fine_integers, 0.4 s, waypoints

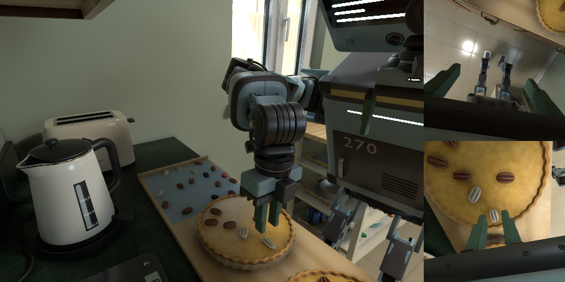R 553 -43 84, 0 -1 -100, -99 13 0, 25. L 339 83 251, 0 0 -100, 0 -100 0, 110. Base. Camera 875 185 413, -58 -73 -37, -78 63 -1
55283,-4327,8387,20702,-23511,118,2477,33922,8299,25060,31403,10,42,11000,0,0,0

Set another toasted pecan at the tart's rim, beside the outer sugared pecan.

50980,-13668,10032,20552,-23653,92,2477,33913,8238,25063,31411,9,44,11000,-2,-26,0
